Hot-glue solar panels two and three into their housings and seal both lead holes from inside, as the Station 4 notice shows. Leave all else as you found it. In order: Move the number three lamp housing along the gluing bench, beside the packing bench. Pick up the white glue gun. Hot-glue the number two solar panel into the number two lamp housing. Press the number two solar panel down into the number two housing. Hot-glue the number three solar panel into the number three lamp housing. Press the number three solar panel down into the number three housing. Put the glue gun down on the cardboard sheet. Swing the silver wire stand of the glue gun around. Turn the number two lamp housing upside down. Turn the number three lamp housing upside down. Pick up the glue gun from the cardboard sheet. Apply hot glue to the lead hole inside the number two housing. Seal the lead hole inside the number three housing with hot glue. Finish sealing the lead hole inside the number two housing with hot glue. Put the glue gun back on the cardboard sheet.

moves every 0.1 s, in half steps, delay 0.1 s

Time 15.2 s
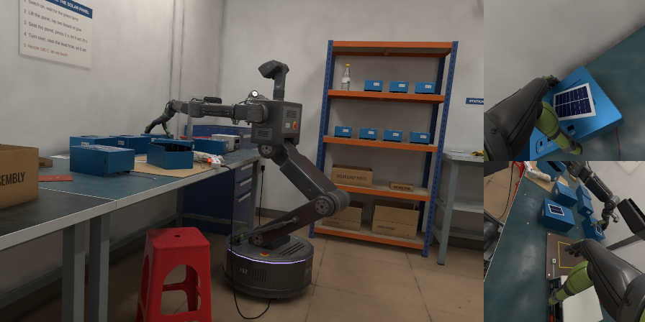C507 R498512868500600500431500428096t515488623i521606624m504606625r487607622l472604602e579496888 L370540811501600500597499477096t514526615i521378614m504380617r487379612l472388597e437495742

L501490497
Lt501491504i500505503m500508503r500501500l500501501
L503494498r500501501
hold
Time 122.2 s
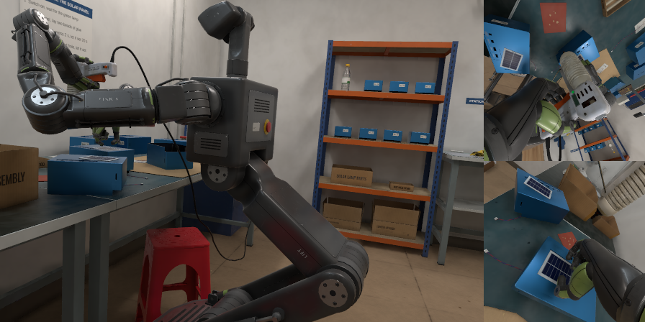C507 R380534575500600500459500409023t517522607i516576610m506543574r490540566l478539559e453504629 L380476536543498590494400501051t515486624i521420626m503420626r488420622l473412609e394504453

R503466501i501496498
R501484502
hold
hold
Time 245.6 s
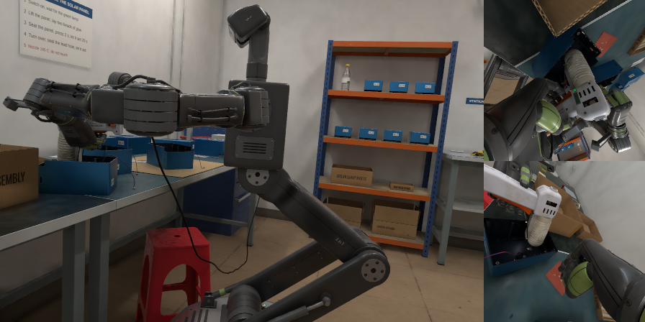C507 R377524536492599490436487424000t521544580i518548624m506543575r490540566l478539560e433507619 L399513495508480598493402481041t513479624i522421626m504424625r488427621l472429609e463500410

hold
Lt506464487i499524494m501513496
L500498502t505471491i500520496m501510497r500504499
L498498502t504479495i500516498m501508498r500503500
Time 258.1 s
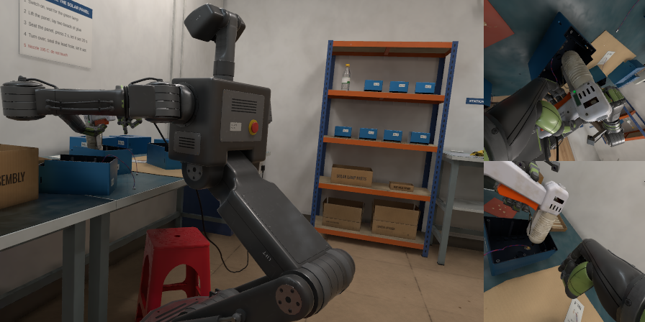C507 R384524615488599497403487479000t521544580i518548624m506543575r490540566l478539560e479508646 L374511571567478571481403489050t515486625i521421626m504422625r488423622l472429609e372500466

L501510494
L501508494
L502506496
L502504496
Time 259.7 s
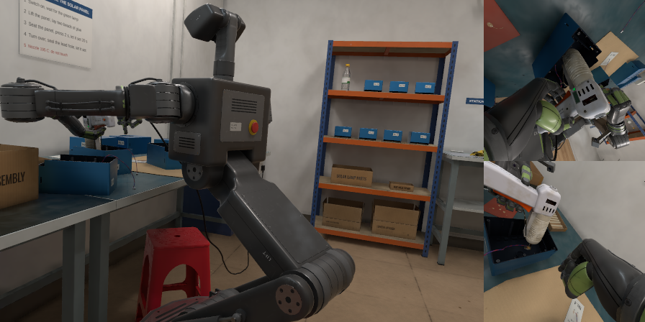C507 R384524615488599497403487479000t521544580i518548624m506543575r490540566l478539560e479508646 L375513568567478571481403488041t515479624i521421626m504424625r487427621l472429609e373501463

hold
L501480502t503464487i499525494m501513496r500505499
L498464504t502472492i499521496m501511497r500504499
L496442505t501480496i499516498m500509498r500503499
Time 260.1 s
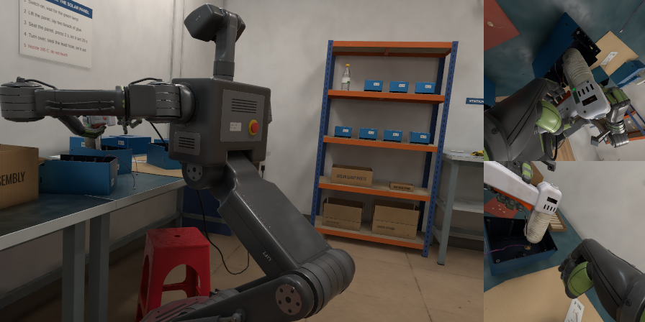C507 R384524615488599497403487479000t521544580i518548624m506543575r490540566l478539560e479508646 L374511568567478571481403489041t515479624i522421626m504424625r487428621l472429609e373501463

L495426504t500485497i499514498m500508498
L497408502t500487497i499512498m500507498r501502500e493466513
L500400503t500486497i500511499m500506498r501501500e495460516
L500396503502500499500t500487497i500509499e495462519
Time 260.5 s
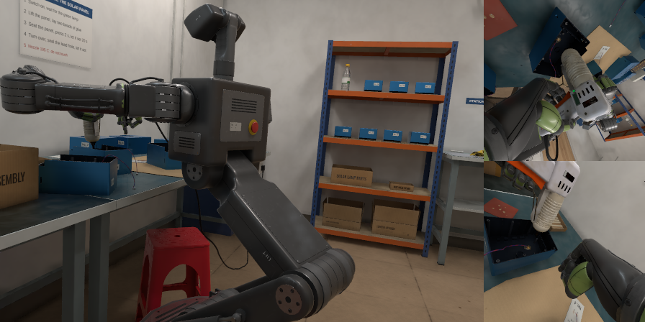C507 R384524615488599497403487479000t521544580i518548624m506543575r490540566l478539560e479508646 L373495569567479571481402489046t515484625i521422625m504423625r487426622l472429609e372496465

L500400503t500487498e495466524
L500416503t500488498i500508499r500502499
L501438502t500488499m500506499
R502494499 L503462500t500488499r500502499
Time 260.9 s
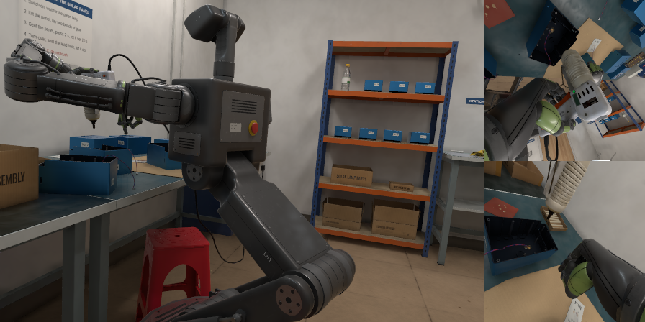C507 R384524615488599497403487479000t521544580i518548624m506543575r490540566l478539560e479508646 L373477569567479571481402489048t515485624i521421626m504423625r487424622l472429609e372488469

L503486500t500488499r500501500
Lt500488499
hold
hold
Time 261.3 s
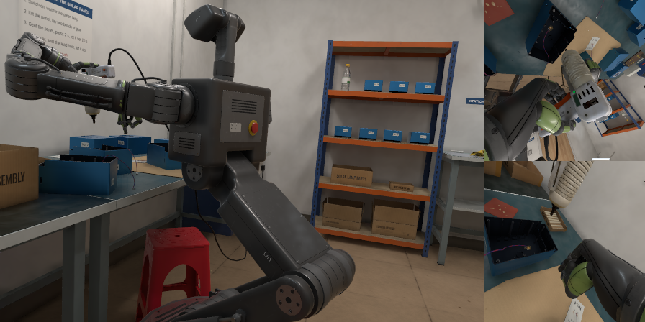C507 R384524615488599497403487479000t521544580i518548624m506543575r490540566l478539560e479508646 L373474569567479571481402489049t515486625i522422625m504422625r487423622l472429609e371487470

Li499507500
hold
hold
hold
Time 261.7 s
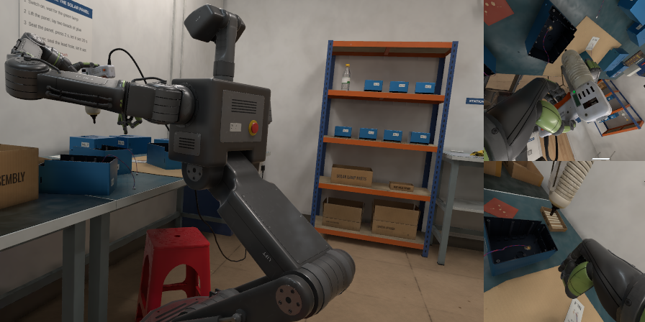C507 R384524615488599497403487479000t521544580i518548624m506543575r490540566l478539560e479508646 L373474569567479571481402488049t515486625i521421626m504422625r487423622l472429609e371487470

hold
hold
B499499500
B493493500
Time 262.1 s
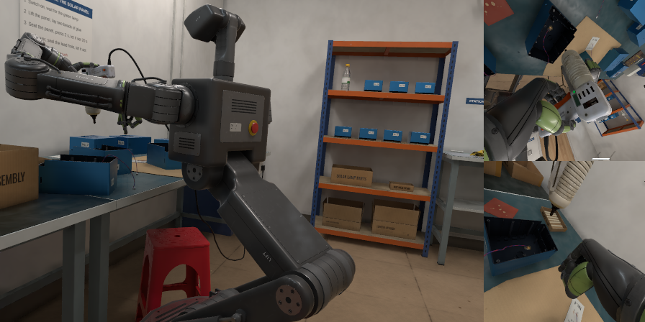C507 R384524615488599497403487479000t521544580i518548624m506543575r490540566l478539560e479508646 L373474569567479571481402488049t515486625i521421626m504422625r487423622l472429609e371487470

B484482500
B474471501
B467463501
B462457501
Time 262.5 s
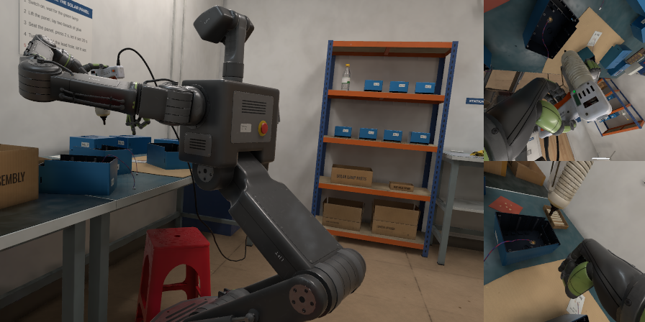C507 R395524617488599497403488479000t521544580i518548624m506543575r490540566l478539560e488508648 L384474571567478571481403488049t515486625i521421626m504422625r487423622l472429609e380487472

B460455500
B461457500
B465462501
B472469501
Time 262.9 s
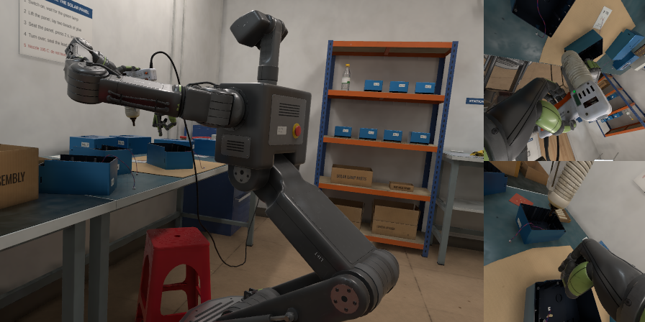C507 R420523622488599497403487479000t521544580i518548624m506543575r490540566l478539560e512508653 L409474576567479571481402489049t515486625i521421626m504422625r487423622l472429609e405487477

B480478500
L496500498 B490489500
B498493500
B503488500
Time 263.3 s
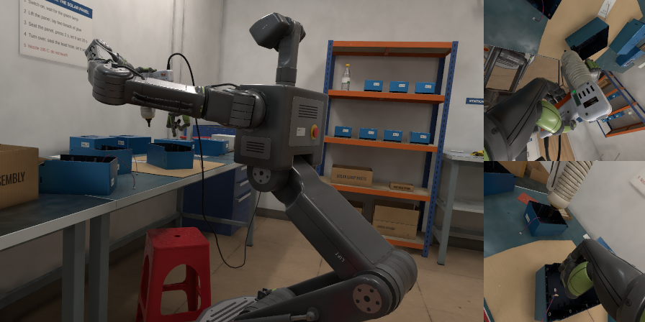C507 R431523624487599497403487479000t521544580i518548624m506543575r490540566l478539560e525508655 L421474578567479571481402489049t515486625i521421626m504422625r487423622l472429609e418487479

B504475501
B504462501
B504451500
B505443500
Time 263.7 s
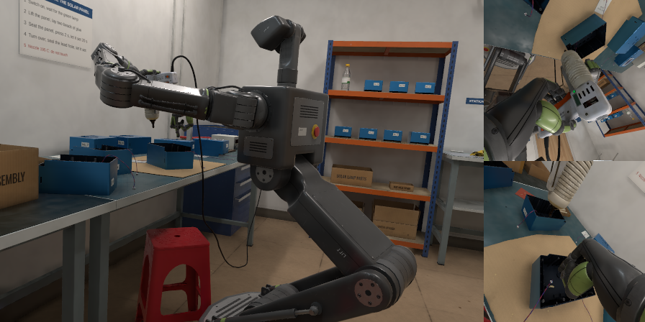C507 R436524634488599497403488479000t521544580i518548624m506543575r490540566l478539560e530508663 L425474588567478571481403488049t515486625i521421626m504422625r487423622l472429609e423487487

B506438501
B507435501
B507436501
B507438501
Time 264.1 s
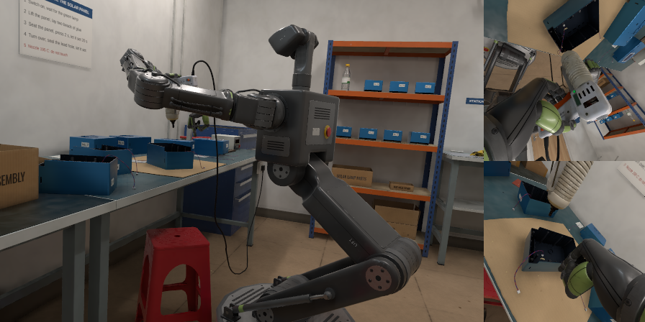C507 R450524657488599497403487479000t521544580i518548624m506543575r490540566l478539560e543508686 L439474611567479571481402488049t515486625i521421626m504422625r487423622l472429609e437487509

B506443500
B505450500
B504459500
B503469501
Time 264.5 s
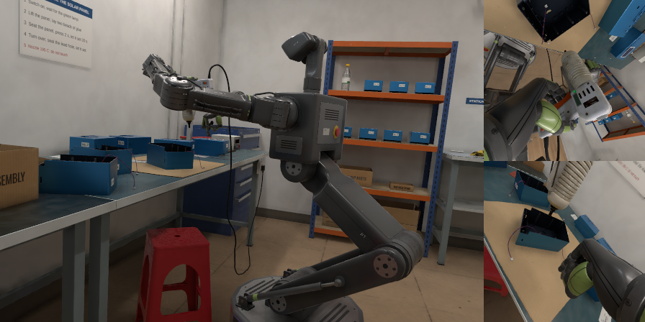C507 R463524678488599497403487479000t521544580i518548624m506543575r490540566l478539560e556508707 L452474631567479571481402489049t515486625i521421626m504422625r487423622l472429609e450487530

Lt498489499r501501500 B502482501
hold
hold
hold
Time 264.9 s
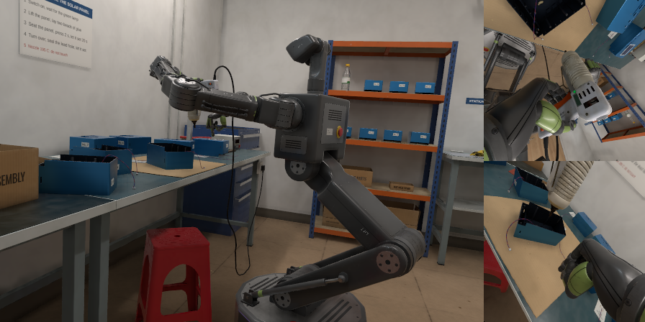C507 R466524683488599497403487478000t521544580i518548624m506543575r490540566l478539560e560508714 L455474637567479571481402488050t515486625i521421626m504422625r488422622l472429609e454487537

hold
hold
hold
hold
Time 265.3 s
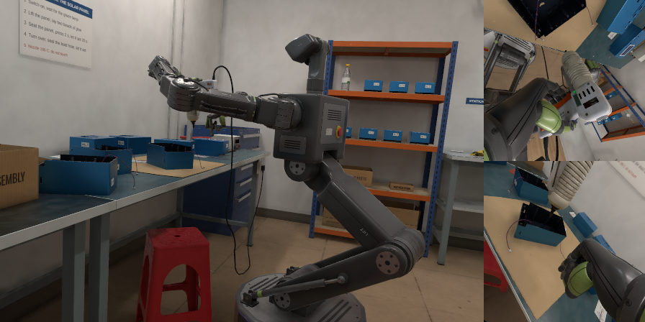C507 R465524682488599497403487478000t521544580i518548624m506543575r490540566l478539560e560508714 L454474636567478571481403488050t515486625i521421626m504422625r488422622l472429609e454487537

hold
hold
hold
R520494513 Lt500486498i500509499r500502500
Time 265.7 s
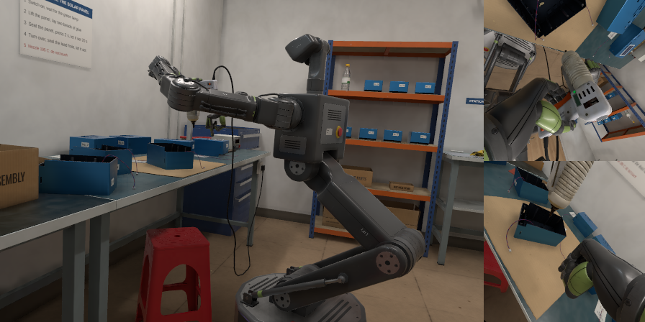C507 R465524682488599497403487478000t521544580i518548624m506543575r490540566l478539560e560508714 L454474636567478571481403488050t515486625i521421626m504422625r488422622l472429609e454487537

R540490527 Lt500485498
R566484545
R584480559 L504496505
R593478568 L500504520
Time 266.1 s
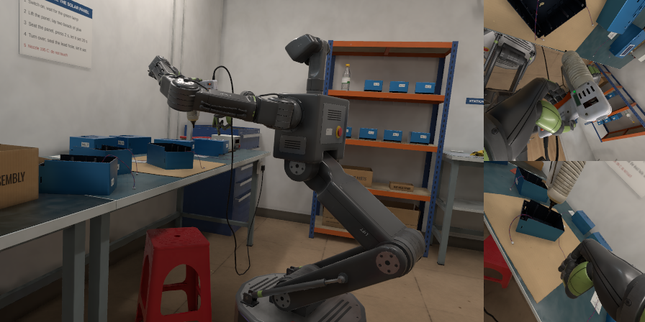C507 R475521689487599497403487479000t521544580i518548624m506543575r490540566l478539560e567508718 L454474636567478571481403488049t515486625i521421626m504422625r488422622l472429609e454487537

R596478568 L496514541500502503500e490514543
R597478570 L488524564498502504500e486512568
R597478570 L482530579496502505500e490506580
R596478568 L480534587498502507500
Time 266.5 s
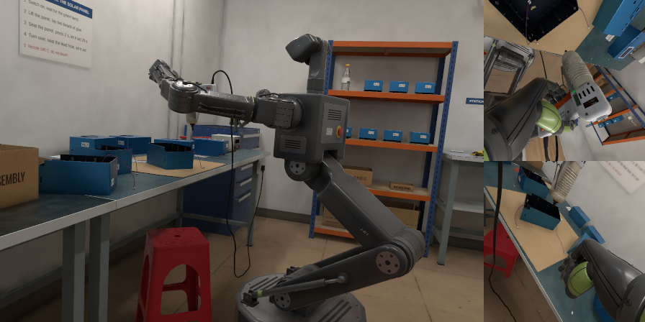C507 R495517704487599497403487479000t521544580i518548624m506543575r490540566l478539560e588507723 L452478646568481571483402490049t515486625i521421626m504422625r488422622l472429609e452488546

R588478561 L480534587498500507500
R572480549 L482534586496500508500
R550488533 L484536579496502511500
R524494515 L502546559490506523500
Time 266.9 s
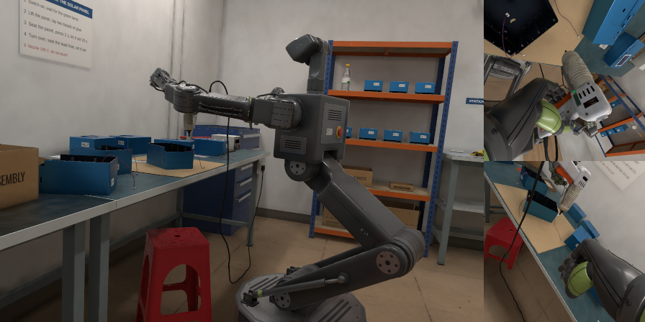C507 R511513715487599497403487479000t521544580i518548624m506543575r490540566l478539560e606505723 L448486663570485570487401492049t515486625i521421626m504422625r488422622l472429609e452489565

R507496502 L519554536485510536500
L529554518482514543500
L534556512479514546500e509474516
L536556511478514544500
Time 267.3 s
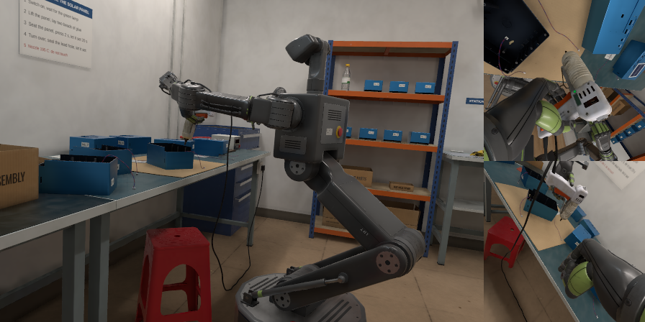C507 R514513718488599497403487479000t521544580i518548624m506543575r490540566l478539560e608504723 L451498673575509565510401502049t515486625i521421626m503422626r488422622l472429609e454486577

L537556510478514544500
L533558508478514544500
L530560503479514546500
L528562501481514544500
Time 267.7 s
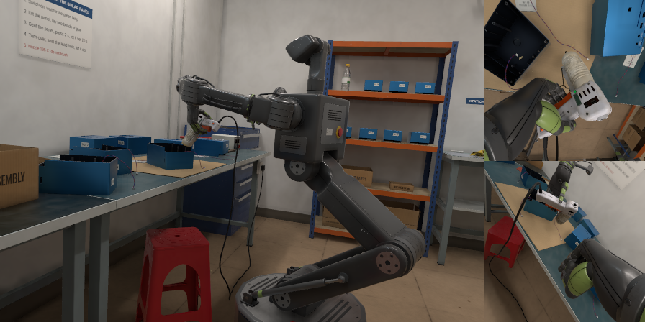C507 R514513718488599497403487479000t521544580i518548624m506543575r490540566l478539560e608505723 L459515675571548551546413517049t515486625i521421626m503422626r488422622l472429609e456481581

R500496497 L528562501480514543500
L527560500478514544500e519476536
L526558501479514546500
L520554497479514546500
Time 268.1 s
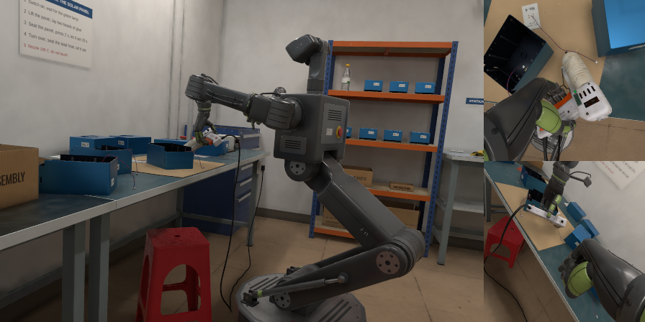C507 R514513718488599497403487479000t521544580i518548624m506543575r490540566l478539560e608504723 L464530675555576534574436522049t515486625i521421626m503422626r488422622l472429609e459478587

L518554494478514544500
L514550492480512543500
L514550492481514544500
L510546490481514544500
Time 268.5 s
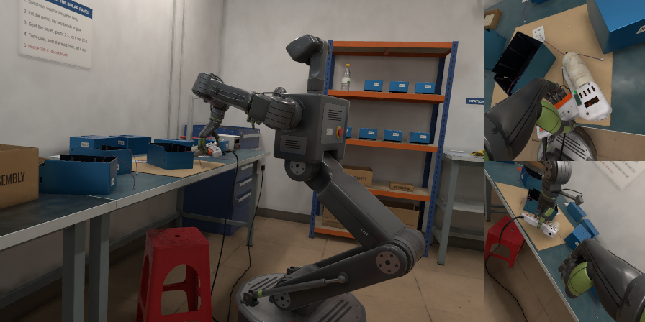C507 R514513718488599497403487479000t521544580i518548624m506543575r490540566l478539560e608504723 L466543674530594516592467522050t515486625i521421626m503422626r488422622l472429609e465475596

L507540490480512543500e538496551
L504530489484510535500
L503520490488508524500e519512528
L500508493494504512500
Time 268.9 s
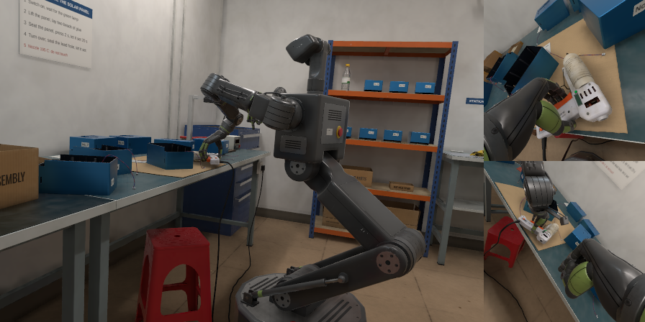C507 R514513718488599497403487479000t521544580i518548624m506543575r490540566l478539560e608504723 L467551672505600502599495516050t515486625i521421626m503422626r488422622l472429609e472475606

hold
hold
hold
hold
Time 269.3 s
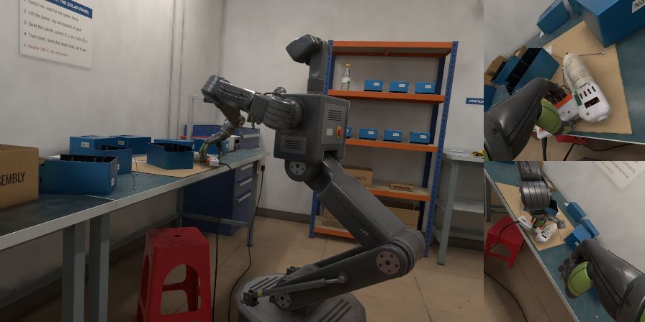C507 R514513718488599497403487479000t521544580i518548624m506543575r490540566l478539560e608505723 L466553671500600500599500515050t515487625i521421626m503422626r488422622l472429609e472476607

R500498497
R499498496e503494500 L499498496m501508498r499502500
hold
hold
hold
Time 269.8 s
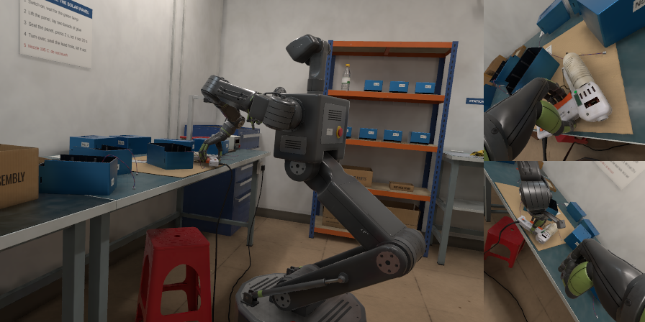C507 R514513718488599497403487479000t521544580i518548624m506543575r490540566l478539560e608504723 L466553671500600500599500515050t515487625i521422626m504422626r487422622l472429609e472476607

hold
L500500497
L500504497
L500506497
L500506500
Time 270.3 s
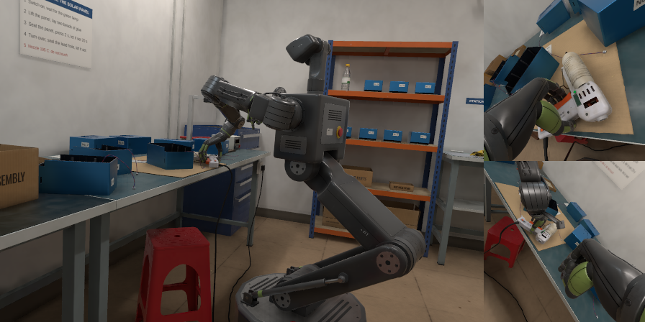C507 R514513717488599497403487479000t521544580i518548624m506543575r490540566l478539560e608504723 L466554671500600500599500515050t515487625i521422626m504422626r487422622l472429609e472477607

L500496497
hold
hold
hold
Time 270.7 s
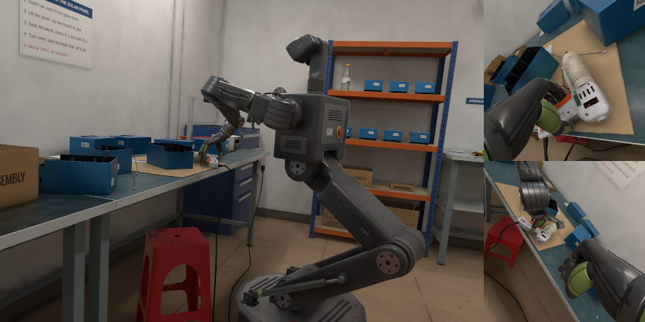C507 R514513718488599497403487479000t521544580i518548624m506543575r490540566l478539560e608504723 L466554671500600500599500515050t515487625i521422626m504422625r487422622l472429609e472477607

L502496499
hold
hold
L502498499t500492499i500504499m500504499r500501500
Lt499500500i500501500m500501500r500500501
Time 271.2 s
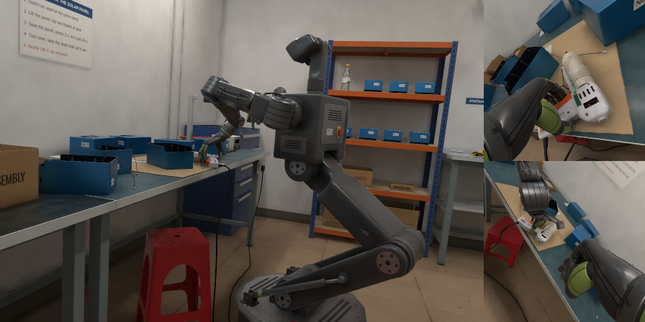C507 R514513717488599497403487479000t521544580i518548624m506543575r490540566l478539560e608504723 L466554671500600500599500515050t515487625i521422626m504422626r487422622l472429609e472477607

Lt500502500i500498500m500498500r500498500l500498500
L499498498t500503500i500496500m500496500r500496500l500495500
Lt500509500i500489500m500489500r500488499l500485500
Lt500511499i500485499m500487499r500487499l500481499
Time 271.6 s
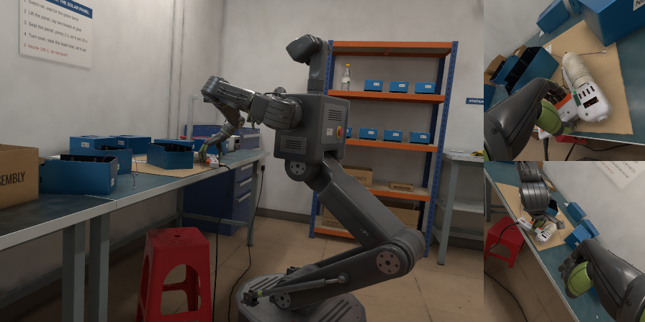C507 R514513717488599497403487479000t521544580i518548624m506543575r490540566l478539560e608504723 L466554671500600500599500515056t515490625i521419626m504419626r487419622l472426609e472477607

L500498497t500508500i501486499m500491500r501490499
Lt500503500i500494500l501494499
Li500501500r501499500l500497499
Lt500499500i500504500
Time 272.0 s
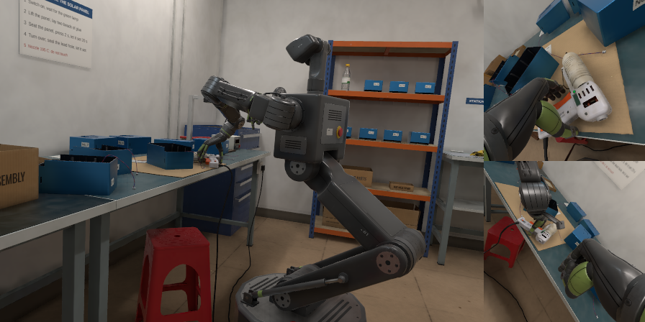C507 R514513718488599497403487479000t521544580i518548624m506543575r490540566l478539560e608504723 L466554671500600500599500515078t515499625i521404625m504408626r487407621l473408608e472477607

L500486497
L500464497
L499438498
L499418498
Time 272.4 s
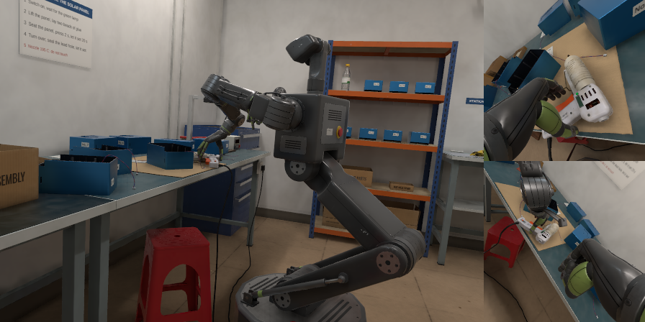C507 R514513718488599497403487479000t521544580i518548624m506543575r490540566l478539560e608504723 L466549671500600500599500514075t515499625i521408625m504408626r488407622l472406608e472475606

L500400500e512448486
L500390500e518442487
L497386492500504500500
L490386477500512500500
